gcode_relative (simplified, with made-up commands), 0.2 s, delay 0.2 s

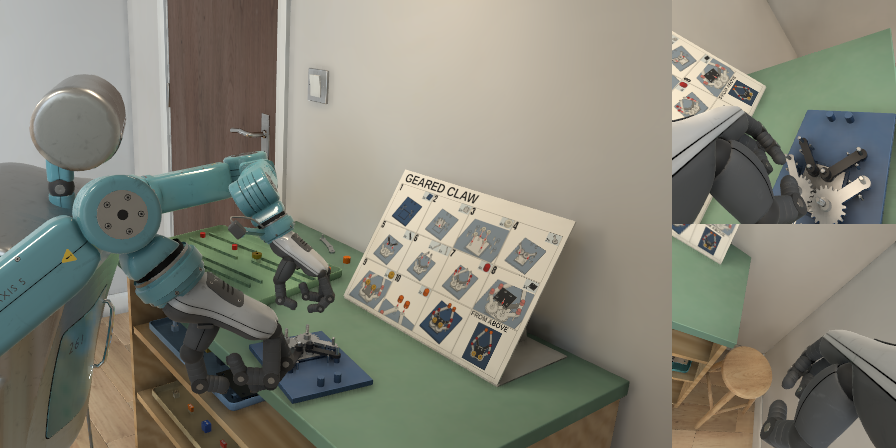R 490 -392 207, 0 0 -100, 99 15 0, 8, tips 18 30 107, 18 63 108, 6 43 74. L 529 73 83, -6 -12 -99, -99 17 4, 8, tips 17 -31 106, 18 -63 108, 6 -44 74. Base. Camera 576 -974 574, 0 95 -30, 100 1 5

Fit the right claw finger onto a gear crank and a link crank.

T2 G91 G1 X2.3 Y46.8 Z0.7 A0.7 B-0.1 C2.0 S7.2
